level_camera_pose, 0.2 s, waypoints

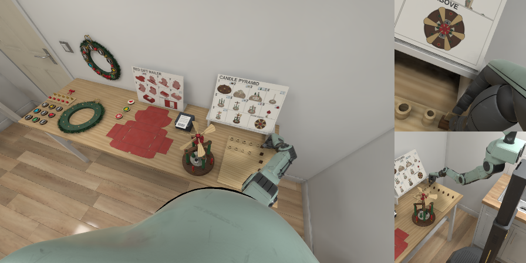R 461 882 546, -13 96 24, 47 -15 87, 0, tips 20 45 149, 22 65 151, 8 53 89, -13 48 80. Base. Camera 936, 0 80 60, 100 0 0
R615721386487596524547485587000t500500500i500500500m500500500r500500500 B500500500

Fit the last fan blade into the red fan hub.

R615720387487596524546485588000t501510497i501490496m500500496r500500496 B501500500
